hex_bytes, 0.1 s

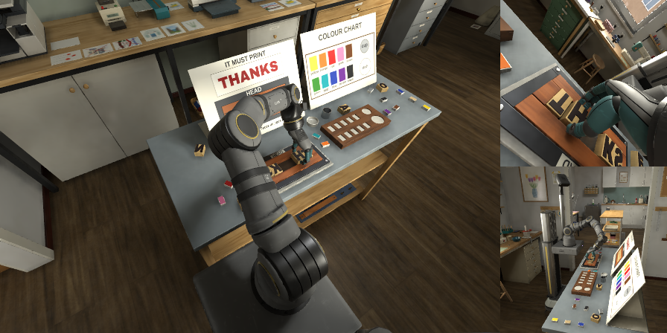R 175 621 507, -3 100 2, 53 3 -85, 38, tips 13 10 104, 18 61 106, 3 61 105. Base. Camera 665, 0 80 60, 100 0 0

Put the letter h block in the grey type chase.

8177FD805800800800B5F800800800800800800800800800800800800
